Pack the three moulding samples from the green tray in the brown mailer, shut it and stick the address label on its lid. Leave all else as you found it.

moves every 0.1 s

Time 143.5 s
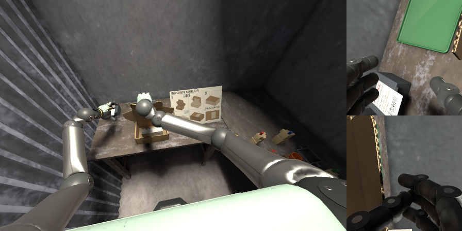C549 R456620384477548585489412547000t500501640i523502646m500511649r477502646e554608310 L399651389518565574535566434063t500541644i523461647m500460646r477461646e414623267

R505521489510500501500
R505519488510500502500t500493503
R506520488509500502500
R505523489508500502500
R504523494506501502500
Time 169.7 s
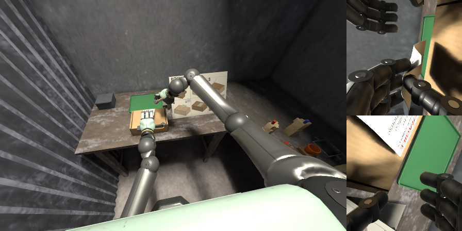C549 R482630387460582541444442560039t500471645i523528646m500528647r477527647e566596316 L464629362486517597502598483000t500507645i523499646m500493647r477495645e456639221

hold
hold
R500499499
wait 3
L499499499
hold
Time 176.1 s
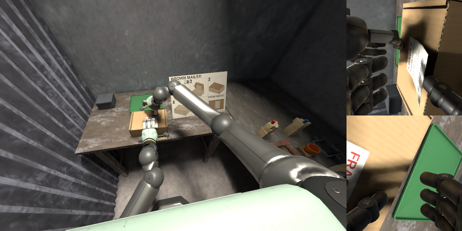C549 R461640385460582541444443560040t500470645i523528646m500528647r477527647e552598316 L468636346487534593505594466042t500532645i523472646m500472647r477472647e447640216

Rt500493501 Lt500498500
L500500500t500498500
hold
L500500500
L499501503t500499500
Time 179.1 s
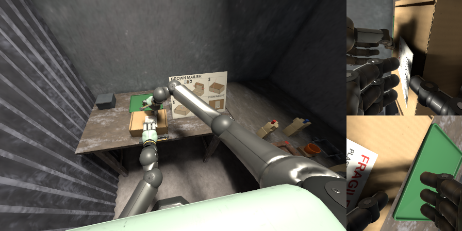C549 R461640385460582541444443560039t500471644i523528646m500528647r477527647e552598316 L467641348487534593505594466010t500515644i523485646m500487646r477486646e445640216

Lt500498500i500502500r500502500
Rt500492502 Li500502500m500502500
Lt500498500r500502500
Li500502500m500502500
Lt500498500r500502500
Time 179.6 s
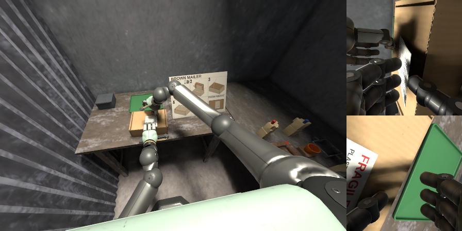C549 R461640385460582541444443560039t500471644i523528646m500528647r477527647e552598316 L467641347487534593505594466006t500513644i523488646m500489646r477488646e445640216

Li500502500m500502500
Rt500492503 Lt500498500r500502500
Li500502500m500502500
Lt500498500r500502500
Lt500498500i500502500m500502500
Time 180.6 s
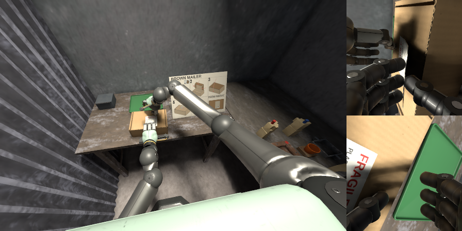C549 R461640385460582541444443560039t500471645i523528646m500528647r477527647e552598316 L467641348487534593505594466000t500509643i523492645m500493646r477493645e445640216

hold
hold
R500503499500501500500 L499497501498501500500m500502500
R501498497500502500500 L499494502496502500500
R501494495501503501500t500492501 L498492504494502499500
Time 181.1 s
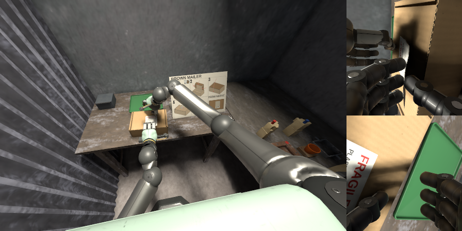C549 R462640384461582542445443561040t500470646i523528646m500528647r477527647e552598316 L467640348488537592505593463000t500509643i523493646m500493646r477493645e446640217

R502491493501503501500 L499491505494502499500
R502493492 L499493507495502499500
R502497494t500503499 L498497509496501499500
R502500495t500506499 L497498511
R501501496 L497499511498500500500
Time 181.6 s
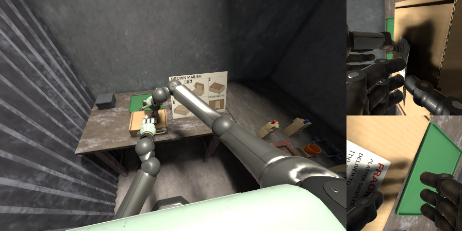C549 R462638381462582543447442562044t500466646i523528646m500528647r477527647e553599315 L466638352491545589505589455000t500509643i523493646m500493646r477493645e448640224

R499504496 L499499508498500500500
R499506497 L499499505
R498507497
R498508498
R498507499
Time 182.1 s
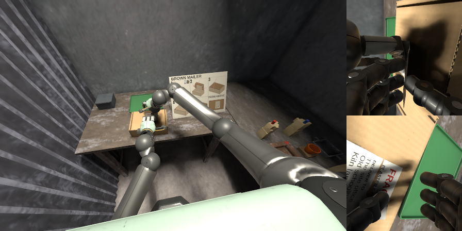C549 R462640380462581544447442562037t500473644i523528646m500528647r477527647e553601314 L466638355491547588505588454000t500509643i523493646m500493646r477493645e449639227

hold
Rt500495501
hold
Rt500493502
Rt500492502
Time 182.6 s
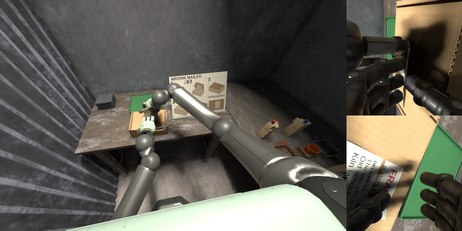C549 R462641381462582543447442562035t500474644i523528646m500528647r477527647e553601314 L466638356491547588505588454000t500509643i523493646m500493646r477493645e449639227

L500499499
Rt500491502 L500498498
Rt500490503
Li500501500
Rt500489503
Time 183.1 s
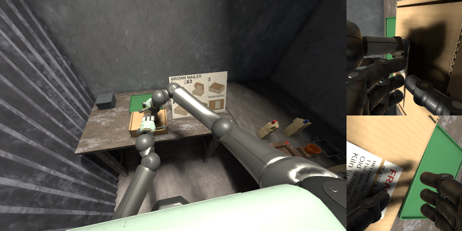C549 R461641381462582543447442562037t500473644i523528646m500528647r477527647e553601314 L466638355491547588505588454000t500509644i523493646m500493646r477493645e449639227

hold
Rt500489502 Lt500499500m500501500
Rt500488502 Lt500501500i500499500m500501500
Lm500499500r500499500
Rt500488502 Lt500501500i500498500
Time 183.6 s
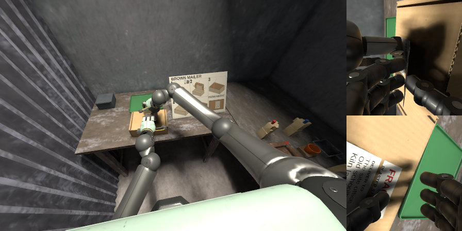C549 R461640381462582544447442562037t500472644i523528646m500528647r477527647e553601314 L466638355491547588505588454000t500510644i523493646m500493646r477493645e449639227

Rt500487502 Lt500501500i500498500m500498500r500498500
Lt500502500i500497500m500498500r500498500
Lt500506500i500494500m500494500r500494500
Rt500486503 Lt500511500i500491501m500490500r500491501
Lt500512500r500491501
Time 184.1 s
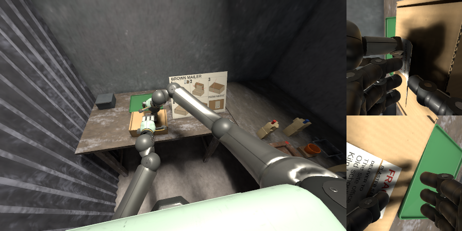C549 R461640381462581544447442562038t500472644i523528646m500528647r477527647e553601314 L466638355491547588505588454009t500515644i523487646m500488646r477488645e449639227

Lt500512500i500494500
Rt500486502 Lt500509501
Li500498500m500498500
Rt500485502
Lt500501500
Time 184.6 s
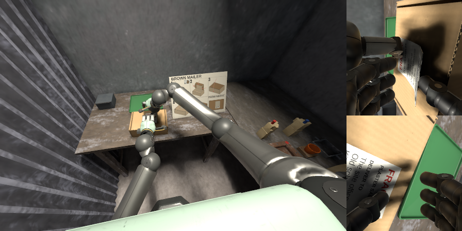C549 R461640381462581544447442562038t500471645i523528646m500528647r477527647e553601314 L466638355491547588505588454028t500527645i523481646m500481646r477482646e449639227

Lt500499500
Lt500498500
Rt500486502 Lt500496500
Lt500496500
Lt500496500
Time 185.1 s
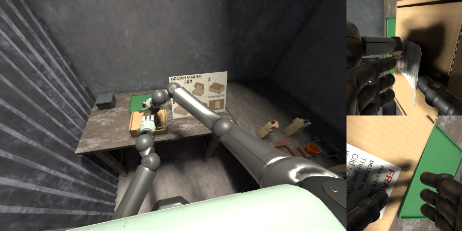C549 R461640381462581544447442562038t500471645i523528646m500528647r477527647e553601314 L466638355491547588505588454025t500524645i523481646m500481646r477482646e449639227

Lt500497500
Lt500497500
Rt500486501
hold
hold
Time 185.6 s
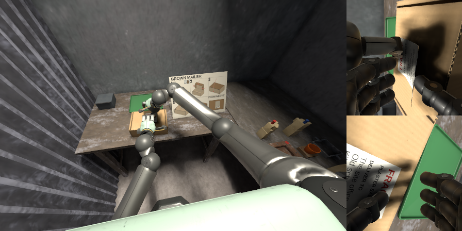C549 R461640381462581544447442562039t500471644i523528646m500528647r477527647e553601314 L466638355491547588505588454022t500521645i523481646m500481646r477482646e449639227

L500500497
L500499494
L500499493
Rt500487502 L500498492
L501498491
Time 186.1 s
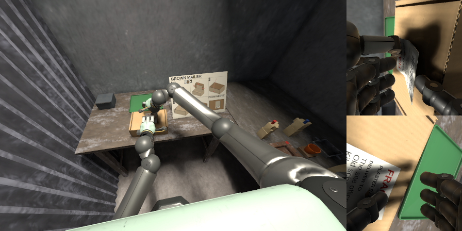C549 R461640380462582543447442562040t500470644i523528646m500528647r477527647e553601314 L466638353491547588505589454023t500522646i523481646m500481646r477482646e449640225

Rt500488503 L501497491
Rt500489503 L501498494
hold
R501507499
hold
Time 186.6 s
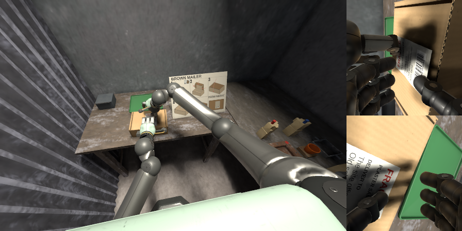C549 R461640381462582544447442562039t500471645i523528646m500528647r477527647e553601314 L466637351491547588505588454022t500521645i523481646m500481646r477482646e449640224

Rt500489502
hold
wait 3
R506499500t500489502 L500498498501500500500t500504500i500496500m500496500r500496500
R512491501t500488502i500502500m500502500r500502500 L500497496503500500500t500507500i500493500m500493500r500492500
R516485501503504501500t500485501i500505500m500506500r500506500 L500496494504500501500t500509500i500491500m500492500r500491500e490500492
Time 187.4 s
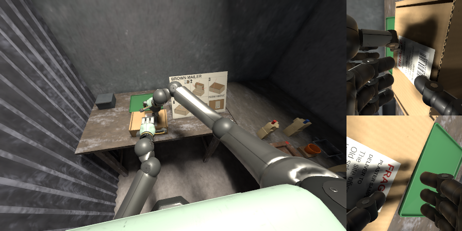C549 R464639381462582543447443562045t500465646i523528646m500528647r477528647e555600314 L466637350491545589505589455027t500523645i523479646m500478646r477479646e449640222

R516483499507508502500t500488500i500509500m500509500r500509500 L500494493505501501500e488500492
R515487497509510503500t500495499i500511500m500511500r500511500 L500494496506502500500e485500493
R515490497510512503500t500496499i500512500m500512500r500512500 L501495500506505500500
R517492496509514502500t500495499i500512500m500512500r500512500 L502494507505508500500
R520493495507515502500t500492499i500512500m500512500r500512500 L503494512505510500500
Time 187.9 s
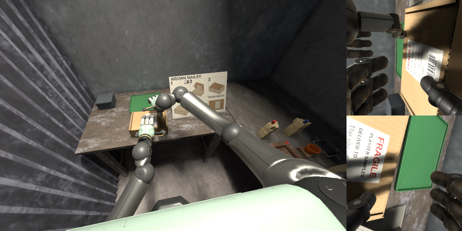C549 R473632381470572562462431562070t500454645i523542647m500542647r477542647e564606310 L467634351497536593502593464039t500530645i523472646m500473646r477472646e439640220

R524490493505515501500t500491500i500511500m500511500r500511500 L503493516506513500500
R527486491504515501500t500493500 L504493520506515499500
R530480489503514502500 L503494524505514499500
R534476489502511503500 L504495528504512500500
R539479491500506503500e478538459 L504496536503508500500
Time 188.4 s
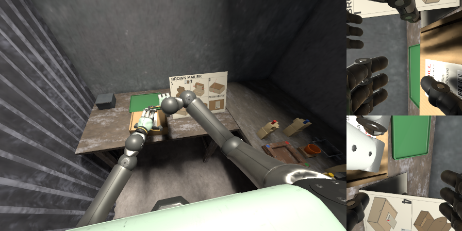C549 R489623376484567573482425564088t500446645i523552647m500552647r477552647e563618299 L470631363520527594494596474039t500530645i523472646m500473646r477472646e423638229

R540486493499503503500e477535455 L503498543501504500500
R532492494499502502500e482523468 L506501546
R521494496e487511481 L508504546
R509496498 L507508538
L505511529
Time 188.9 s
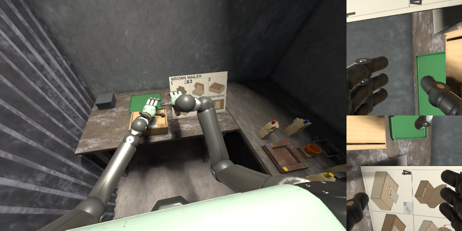C549 R503619374484567572486426566089t500446645i523553647m500553647r477552647e552629283 L473633387523526594494596475039t500530645i523472646m500473646r477472646e427634250

L503511517
R500499498 L501509504
L502506484
L503506470
L503506475
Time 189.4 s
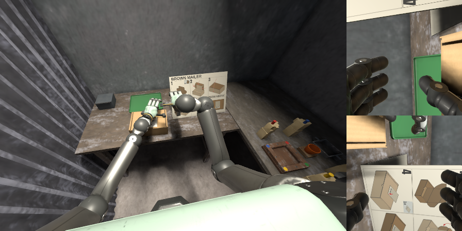C549 R503619374484567573486426565089t500446645i523553647m500553647r477552647e553629283 L474636386523526594494596475037t500527645i523472646m500473646r477472646e428635249

L501505489t500503500
Lt500504500
hold
Lt500505500
hold
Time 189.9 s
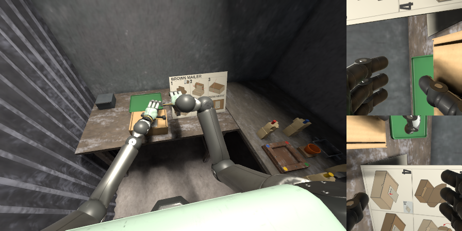C549 R503619374484567573486426565089t500446645i523553647m500553647r477552647e553629283 L474636384523527593493596474037t500527645i523472646m500473646r477472646e428635247

L498504500t500506500
L496505504
L492505508
L490505512
L490506512
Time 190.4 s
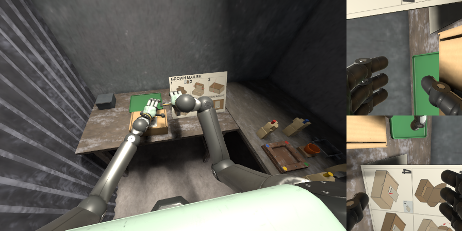C549 R503619374484567573486426565089t500446645i523553647m500553647r477552647e553629284 L472636389523527593494596473040t500530645i523472646m500473646r477472646e427634250

L490506511502500500500
L492506508
hold
hold
hold
L501506501
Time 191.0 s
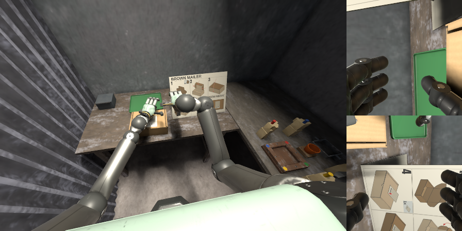C549 R503619374484567573486426565089t500446645i523553647m500553647r477552647e553629284 L470636391523527593494596473040t500531645i523472646m500473646r477472646e427633253

L505506502
L509506503
L511506499t500502499
L510506483
L510507466
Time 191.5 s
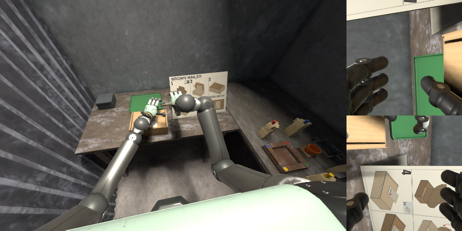C549 R503619374484567573486426566089t500446645i523553647m500553647r477552647e553629283 L474636387523527593493596474039t500529644i523472646m500473646r477472646e428634251

L507507457t500502500
L505507456
L505507456
L503507460t500504500e492504466
L495507474
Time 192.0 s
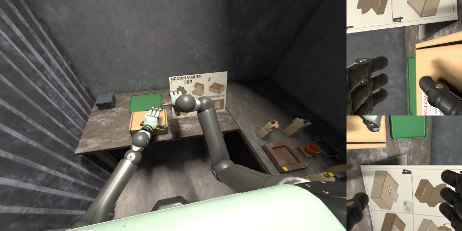C549 R503619374484567573486426565089t500446645i523553647m500553647r477552647e553629284 L476636367523526594494597475037t500528644i523472646m500473646r477472646e425638233

L487506491t500505500
L487505512t500506501
L489505530
L493505540
L494504542
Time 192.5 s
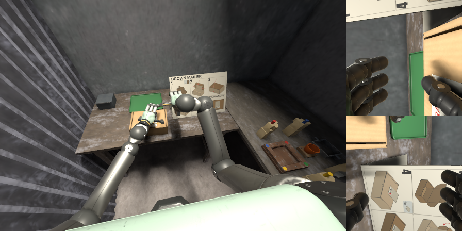C549 R503619375484567573486426565089t500446645i523553647m500553647r477552647e554629284 L471636379523527593494596473041t500531645i523472646m500473646r477472646e424636241

L494504541
L493504536
L488505522
L484505503t500502500
L489506482
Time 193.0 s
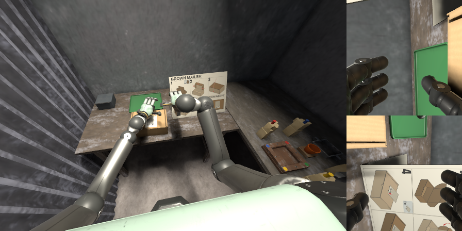C549 R503619374484567573486426565089t500446645i523553647m500553647r477552647e553629283 L466636390523527594494596474040t500531645i523472646m500473646r477472646e424633252

L497507466
L503507457t500502499
L505507456
L506507456
L504507460t500504500
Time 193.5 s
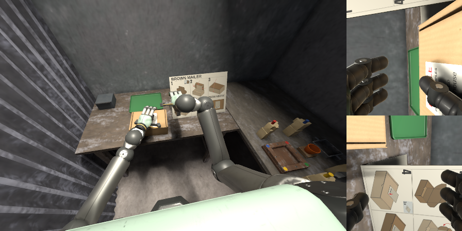C549 R503619374484567573486426565089t500446645i523553647m500553647r477552647e553629283 L468636369523526594494597475037t500528645i523472646m500473646r477472646e421637234

L495506474t500505500
L487506491t500506500
L487505513
L490505531t500506500
L493505539
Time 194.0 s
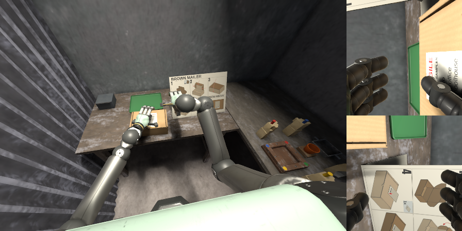C549 R503619375484567573486426565089t500446645i523553647m500553647r477552647e554629284 L464636374523527594494596474040t500531645i523472646m500473646r477472646e418636235

L494505541
L495505541
L494505537
L489505521t500502500
L484506504
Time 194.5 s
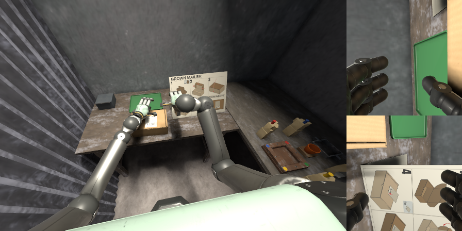C549 R503619374484567573486426565089t500446645i523553647m500553647r477552647e553629284 L460636390523528593494596473041t500531645i523472646m500473646r477472646e420632251

L489507482
L497507465e489506469
L503507457t500503501
L505507456
L506507457
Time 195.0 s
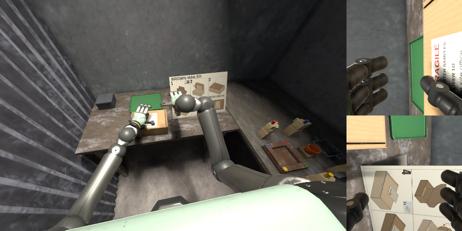C549 R504619374484567573486426565089t500446645i523553647m500553647r477552647e553629283 L459636372523526594494596474039t500529645i523472646m500473646r477472646e415635236

L506506460
L503502474
L499497489
L497488495
L496481496t500500499
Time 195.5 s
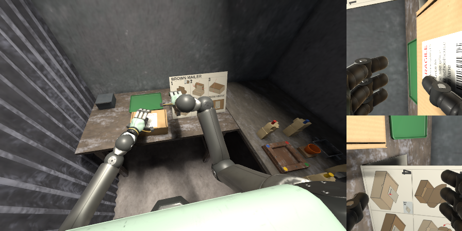C549 R504619374484567573486426566089t500446645i523553647m500553647r477552647e554629283 L459633363523526594494597475042t500532646i523472646m500473646r477472646e413635226

L497482496t500498499
L499487497
L500493498
Lt500499500
hold
hold
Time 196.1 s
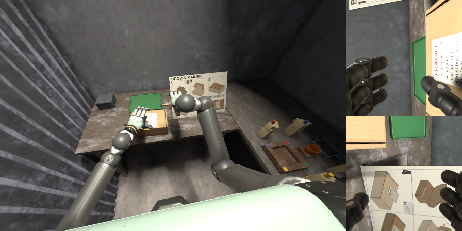C549 R504619374484567573486426565089t500446645i523553647m500553647r477552647e554629283 L459629362523526594494597475039t500530645i523472646m500473646r477472646e412635227

hold
hold
L501499498
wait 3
L496498497t500504500i500496500m500496500r500496500
L489495494499499500500t500507500i500493500m500492500r500492500
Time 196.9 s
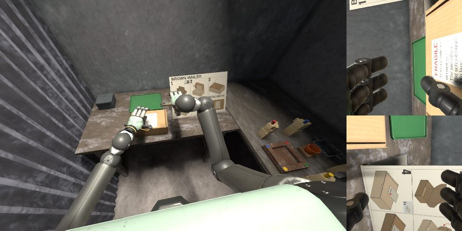C549 R504619374484567573486426565089t500446645i523553647m500553647r477552647e553629283 L458629362523526594494597475040t500530645i523471646m500472646r477472646e411634226

L479491489498498500500t500511500i500490500m500489500r500489500
L470488485497498500500t500512500i500488500m500488500r500488500
L464486482497498501500t500513500i500488500m500488500r500488500
L462485482496497501500t500512500i500489500m500489500r500489500
L461484482496497501500
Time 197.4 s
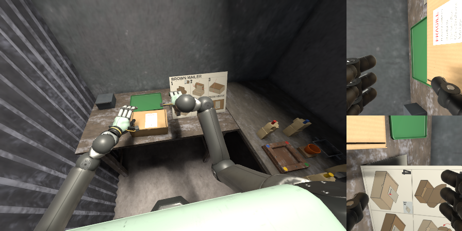C549 R504619374484567573486426565089t500446645i523553647m500553647r477552647e554629283 L441623354519531593494595469071t500545645i523456647m500456647r477456646e398629220

L462484482497497501500t500505500
L465485483497497500500
L468487484497497500500
L477490488497498501500
L487494493
